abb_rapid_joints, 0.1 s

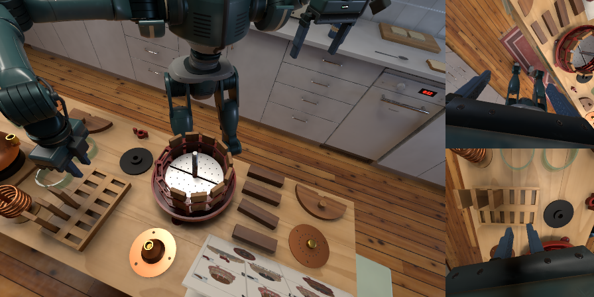R joints 112 76 -118 95 -86 83 -46, 426 -458 174, -1 -2 -100, -90 45 0, 27. L joints 134 40 -103 104 -54 97 -117, 385 158 406, 0 0 -100, 0 -100 0, 110. Torso joints 420. Base. Camera 784 -262 653, -53 28 -80, 33 94 11
T_ROB_R: MoveAbsJ [111.6,76.0,-118.2,95.2,-86.2,83.3,-45.9], vmax, fine, tool0;
T_ROB_R: g_MoveTo 27.0;
T_ROB_L: MoveAbsJ [133.6,39.9,-103.5,104.1,-54.4,97.1,-117.5], vmax, fine, tool0;
T_ROB_L: g_MoveTo 110.0;
Set_torso [420.0];
Set_base [0.0,0.0,0.0];

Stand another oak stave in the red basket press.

T_ROB_R: MoveAbsJ [112.3,75.3,-122.2,85.6,-84.5,80.3,-46.5], vmax, fine, tool0;
T_ROB_L: MoveAbsJ [133.6,40.0,-103.5,104.2,-54.4,97.1,-117.5], vmax, fine, tool0;
